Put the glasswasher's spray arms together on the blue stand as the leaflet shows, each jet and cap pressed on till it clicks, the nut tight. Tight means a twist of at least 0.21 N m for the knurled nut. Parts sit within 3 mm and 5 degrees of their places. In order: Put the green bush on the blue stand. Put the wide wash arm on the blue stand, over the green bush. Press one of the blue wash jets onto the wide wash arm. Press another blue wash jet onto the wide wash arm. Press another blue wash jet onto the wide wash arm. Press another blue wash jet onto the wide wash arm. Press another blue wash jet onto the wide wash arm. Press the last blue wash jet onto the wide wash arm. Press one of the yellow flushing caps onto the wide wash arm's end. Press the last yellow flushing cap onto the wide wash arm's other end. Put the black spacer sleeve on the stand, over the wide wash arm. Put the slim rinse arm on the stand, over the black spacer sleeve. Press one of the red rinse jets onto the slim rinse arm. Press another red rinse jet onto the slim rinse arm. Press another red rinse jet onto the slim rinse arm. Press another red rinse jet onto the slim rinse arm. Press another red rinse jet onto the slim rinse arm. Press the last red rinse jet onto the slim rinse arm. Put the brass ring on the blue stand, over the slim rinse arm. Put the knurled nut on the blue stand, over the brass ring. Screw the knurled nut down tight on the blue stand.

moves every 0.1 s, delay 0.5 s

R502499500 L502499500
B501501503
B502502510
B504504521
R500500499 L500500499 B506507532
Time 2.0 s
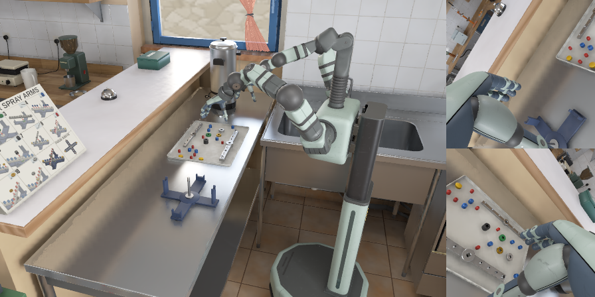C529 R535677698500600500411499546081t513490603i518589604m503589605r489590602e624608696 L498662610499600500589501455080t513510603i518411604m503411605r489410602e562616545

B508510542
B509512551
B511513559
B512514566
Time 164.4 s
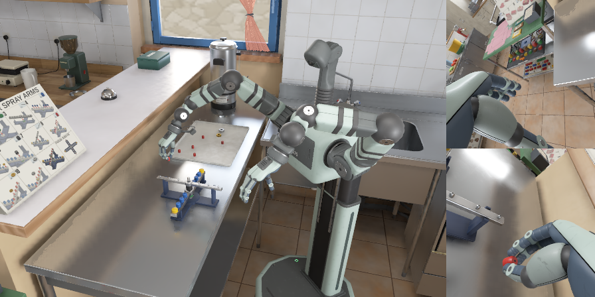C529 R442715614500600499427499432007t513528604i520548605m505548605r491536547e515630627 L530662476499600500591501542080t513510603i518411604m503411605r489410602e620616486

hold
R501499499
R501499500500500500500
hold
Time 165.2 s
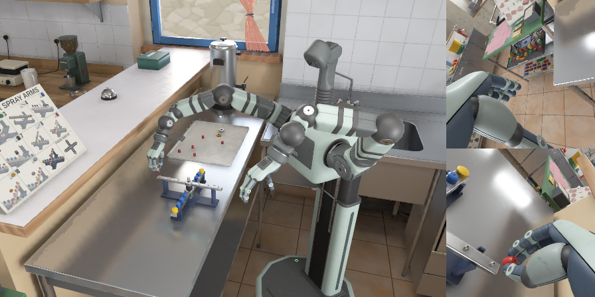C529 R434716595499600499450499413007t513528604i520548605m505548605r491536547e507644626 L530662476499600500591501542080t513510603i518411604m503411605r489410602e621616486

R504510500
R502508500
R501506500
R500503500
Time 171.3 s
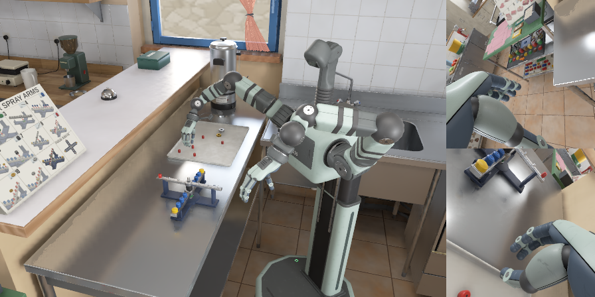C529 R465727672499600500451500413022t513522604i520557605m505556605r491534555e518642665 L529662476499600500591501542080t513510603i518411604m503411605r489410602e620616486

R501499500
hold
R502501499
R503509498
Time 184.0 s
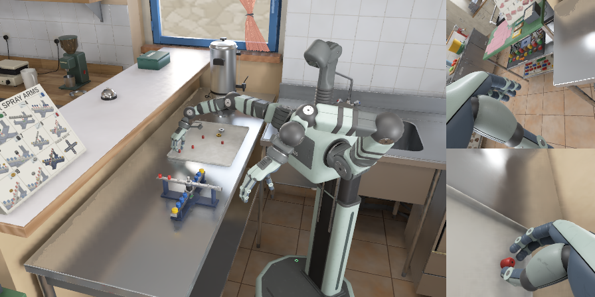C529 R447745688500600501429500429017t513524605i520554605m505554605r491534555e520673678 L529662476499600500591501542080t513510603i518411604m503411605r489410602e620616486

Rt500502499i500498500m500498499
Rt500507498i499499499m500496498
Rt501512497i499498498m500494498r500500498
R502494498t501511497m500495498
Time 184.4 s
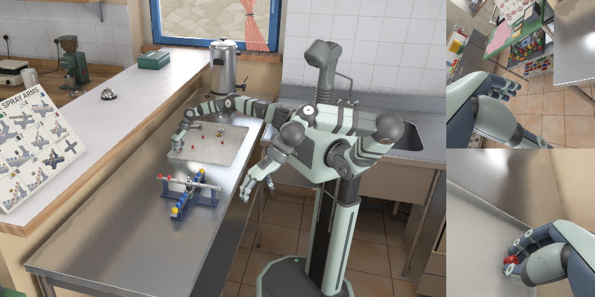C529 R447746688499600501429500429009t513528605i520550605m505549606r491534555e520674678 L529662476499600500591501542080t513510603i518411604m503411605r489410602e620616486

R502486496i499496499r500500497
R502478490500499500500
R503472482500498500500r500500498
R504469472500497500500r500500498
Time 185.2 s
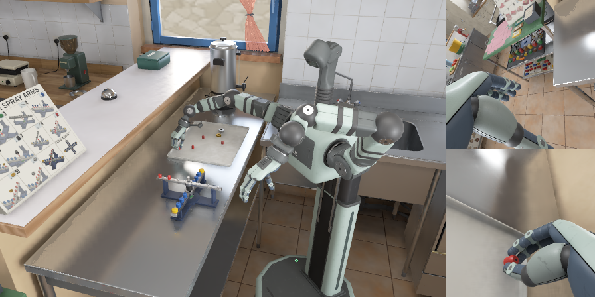C529 R447739685499600501430500428007t513529604i520549605m505549605r491534552e518666676 L529662476499600500591501542080t513510603i518411604m503411605r489410602e620616486

R506482451500496499500r500501498
R506484450500496500500
R506485449500496500500
R507487448500496500500r500501499
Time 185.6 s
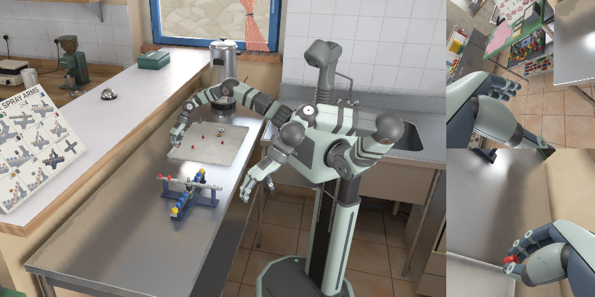C529 R448728670499600501433500426007t513529604i520549605m505549606r491534550e516651667 L529662476499600500591501542080t513510603i518411604m503411605r489410602e620616486

R506489448500496500500
R506490448500496500500
R506491448499496499500
R506492449499496499500
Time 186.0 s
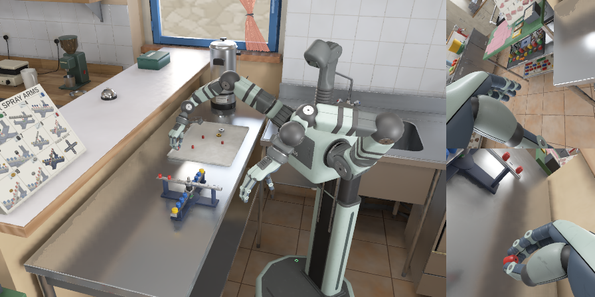C529 R450721650499600501437500422007t513530604i520549605m505549605r491535548e515638652 L529662476499600500591501542080t513510603i518411604m503411605r489410602e620616486

R506493448500496500500
R506495449500496500500
R506496449500496500500e504500468
R505499454500496500500
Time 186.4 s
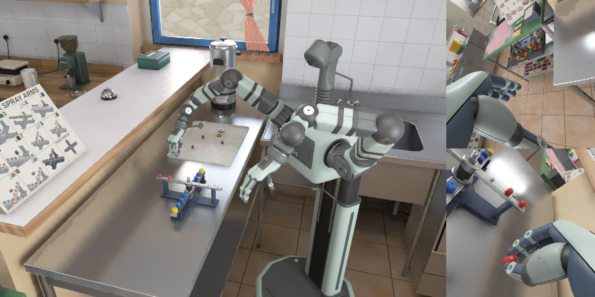C529 R452717627499600501442500419007t513530604i520549605m505549605r491536547e516630637 L529662476499600500591501542080t513510603i518411604m503411605r489410602e620616486

R505501460500497501500
R504503469499498501500
R503505478499498500500
R502506487
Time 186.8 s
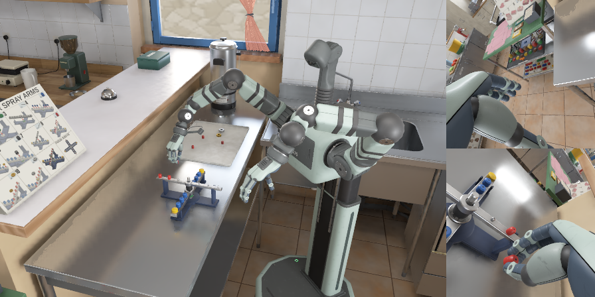C529 R454714606500600501446500416007t513530604i520549605m505549605r491536547e518627625 L530662476499600500591501542080t513510603i518411604m503411605r489410602e620616486

hold
hold
hold
hold
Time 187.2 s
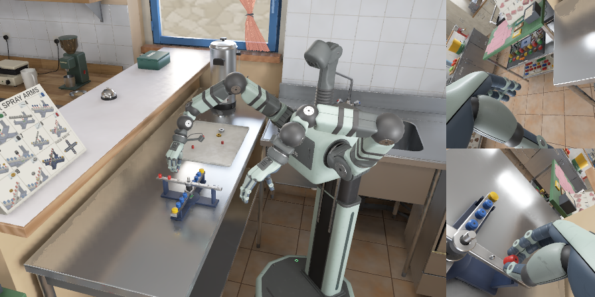C529 R455715590499600500450500413007t513530604i520549605m505549605r491536547e519627615 L530662475499600500591501542080t513510603i518411604m503411605r489410602e620616486

hold
R501499502
R500500503
hold
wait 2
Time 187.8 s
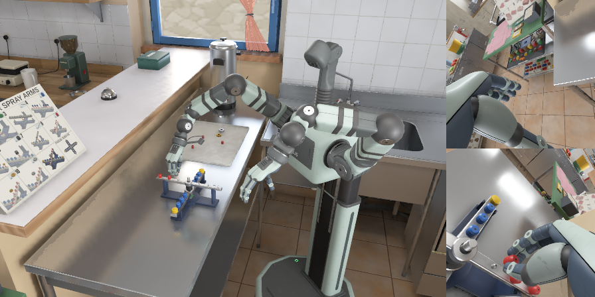C529 R455717587500600500451500413007t513530604i520549605m505549605r491536547e519629613 L530662476499600500591501542080t513510603i518411604m503411605r489410602e621616486

R504503500
R507507500501500501500
R506510500
R503509501
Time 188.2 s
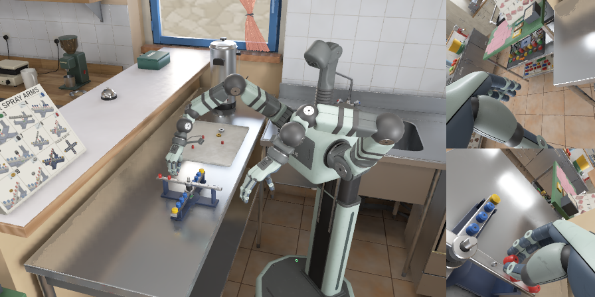C529 R455717588500600500451500413007t513530604i520549605m505549605r491536547e518629613 L530662476499600500591501542080t513510603i518411604m503411605r489410602e621616486

R501508501
R501506501
R501504501
R501503501
R501503501
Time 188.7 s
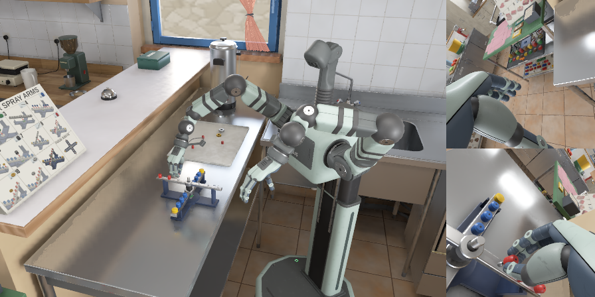C529 R456720588499600501451500413007t513530604i520549605m505549605r491536547e518630612 L530662476499600500591501542080t513510603i518411604m503411605r489410602e620616486

R501502501
R501501501
hold
hold
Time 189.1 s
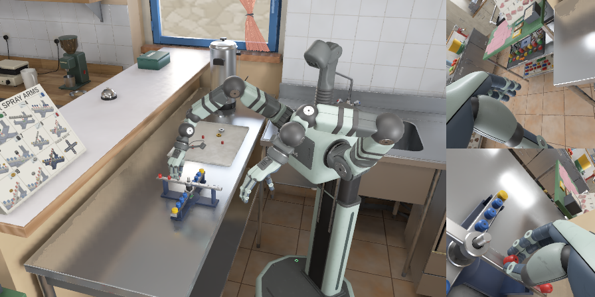C529 R456722588499600501451500413007t513530604i520549605m505549605r491536547e517631612 L530662476499600500591501542080t513510603i518411604m503411605r489410602e620616486

hold
hold
R501500500
hold
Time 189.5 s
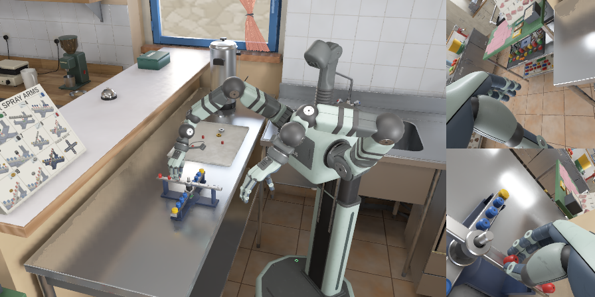C529 R456723588499600501451500413007t513530604i520549605m505549605r491536547e517631612 L530662476499600500591501542080t513510603i518411604m503411605r489410602e621616486

hold
hold
Rt500505499i499497499m500497499
Rt500501500i500500501m500499500
Rt500499500i500501500m500501500
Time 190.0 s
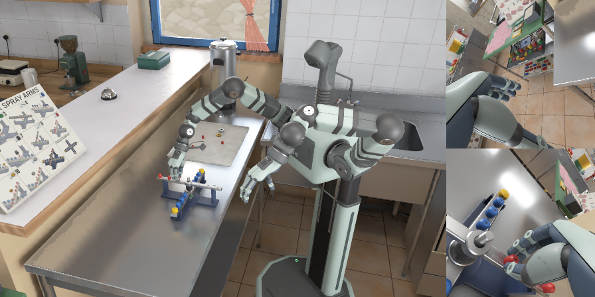C529 R456723588499600501451500413006t513530604i520549605m505549605r491536547e517631612 L530662476499600500591501542080t513510603i518411604m503411605r489410602e620616486

hold
Rt500500499i500501499m500501499
Rt500499500i500502500m500502500
R501500501t500495500i500506500m500506500
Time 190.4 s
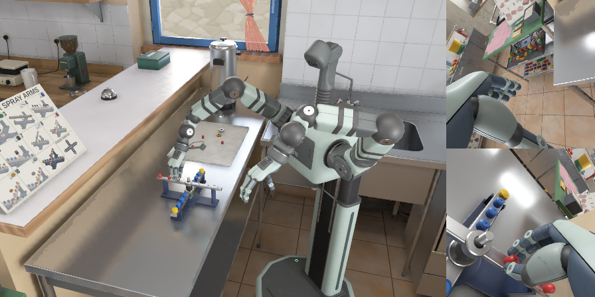C529 R456723588499600501451500413007t513529605i520549605m505549605r491536547e517631612 L530662476499600500591501542080t513510603i518411604m503411605r489410602e620616486

Rt500493500i500507500m500508500r500499504
Rt500495500i500505500m500506500
Rt500498500i500502500m500502500r500499505
Rr500499505
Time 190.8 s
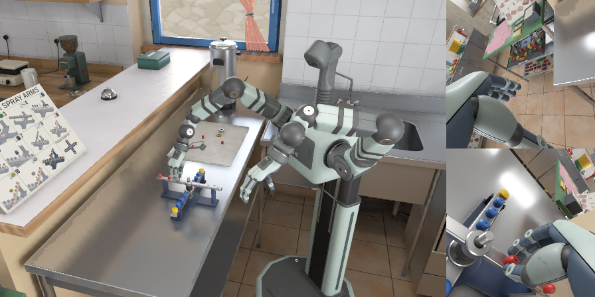C529 R456723588499600501451500413010t513527604i520550605m505550605r491536547e517631612 L530662476499600500591501542080t513510603i518411604m503411605r489410602e620616486

hold
R501496500
R502489500r500500501
R499487496
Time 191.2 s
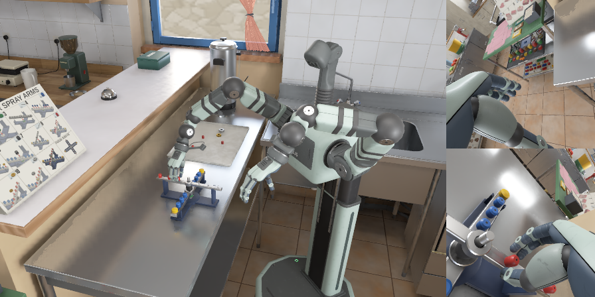C529 R456724588499600501451500413023t513522605i520557605m505557605r491535551e517631612 L530662476499600500591501542080t513510603i518411604m503411605r489410602e620616486

R495491489
R493497487
R496503492
R499506499
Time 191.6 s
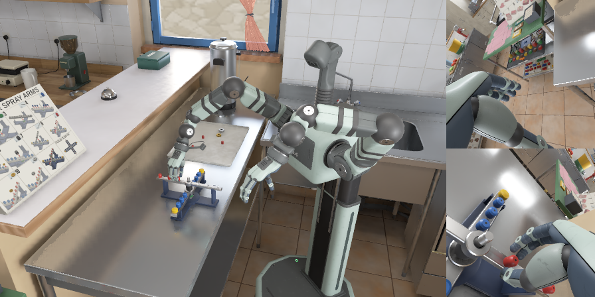C529 R456722587499600501451500413022t513522605i520557605m505557605r492534555e518630612 L529662476499600500591501542080t513510603i518411604m503411605r489410602e621616486

R501507502
R501508502t499501500
hold
hold
